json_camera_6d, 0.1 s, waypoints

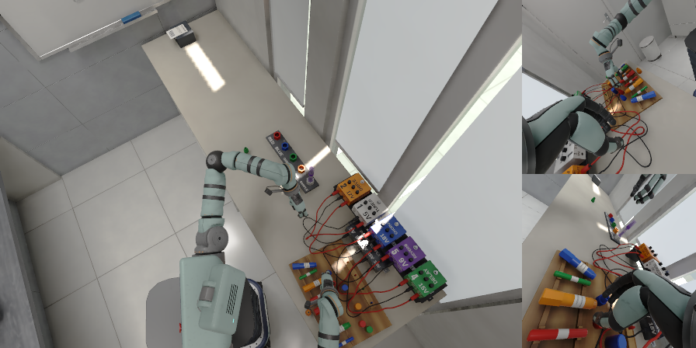R 253 438 1347, 9 42 90, 13 -90 41, 26, tips 13 20 104, 18 59 105, 3 59 105. L 146 150 1344, 8 43 90, -61 -69 38, 20, tips 12 -23 104, 18 -55 105, 3 -56 105. Base. Camera 1509, -8 -42 -90
{"right": {"position": [0.253, 0.438, 1.347], "rotation": [-0.987, -0.082, 0.141, 0.133, -0.905, 0.405], "gripper": 0.026, "thumb": [0.013, 0.020, 0.104], "index": [0.018, 0.059, 0.105], "middle": [0.003, 0.059, 0.105]}, "left": {"position": [0.146, 0.150, 1.344], "rotation": [-0.787, 0.582, -0.203, -0.611, -0.693, 0.383], "gripper": 0.020, "thumb": [0.012, -0.023, 0.104], "index": [0.018, -0.055, 0.105], "middle": [0.003, -0.056, 0.105]}, "base": [0.000, 0.000, 0.000]}

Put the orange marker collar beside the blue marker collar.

{"right": {"position": [0.202, 0.525, 1.311], "rotation": [-0.988, -0.088, 0.126, 0.133, -0.901, 0.412], "gripper": 0.027, "thumb": [0.013, 0.020, 0.105], "index": [0.018, 0.058, 0.105], "middle": [0.003, 0.058, 0.105]}, "left": {"position": [0.146, 0.150, 1.344], "rotation": [-0.792, 0.577, -0.199, -0.605, -0.697, 0.385], "gripper": 0.021, "thumb": [0.012, -0.022, 0.105], "index": [0.018, -0.056, 0.105], "middle": [0.003, -0.056, 0.105]}, "base": [0.000, 0.000, 0.000]}
